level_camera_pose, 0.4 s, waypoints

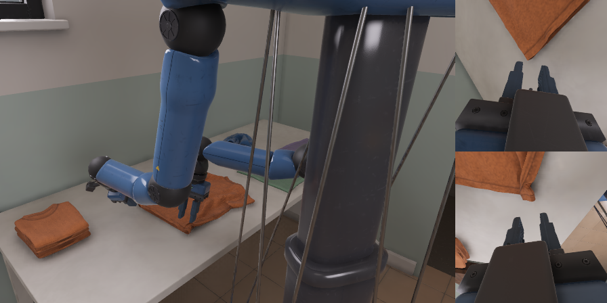R -114 604 875, -19 97 -13, 92 13 -36, 29. L -320 625 1004, 19 80 57, -8 59 -81, 28. Base. Camera 1484, 1 40 92, 100 -2 0
R471651469481597487592513464029 L420656501519580557492559419028 B500500500

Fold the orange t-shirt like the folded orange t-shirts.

R474645469481597487594515470035 L418650497517585551516548414035 B500499500
